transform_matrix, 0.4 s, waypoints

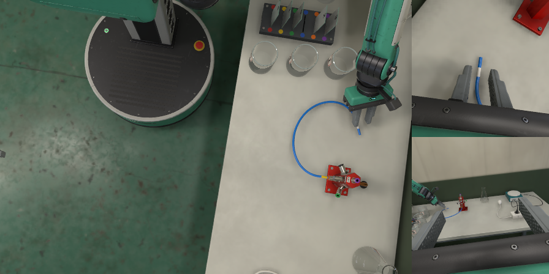R 565 -45 455, 8 99 -7, 99 -7 9, 110. L 255 736 45, 54 22 -81, 38 -93 0, 26. Camera 490 330 1169, -10 -1 -99, -17 99 0
right matrix: -0.084 0.993 0.079 0.565 0.078 -0.073 0.994 -0.045 0.993 0.089 -0.071 0.455; gripper: 0.110
left matrix: 0.755 0.378 0.536 0.255 0.307 -0.926 0.222 0.736 0.580 -0.003 -0.815 0.045; gripper: 0.026

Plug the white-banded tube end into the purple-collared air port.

right matrix: -0.085 0.993 0.079 0.565 0.079 -0.073 0.994 -0.044 0.993 0.090 -0.072 0.455
left matrix: 0.748 0.385 0.541 0.262 0.313 -0.923 0.224 0.738 0.585 0.002 -0.811 0.016
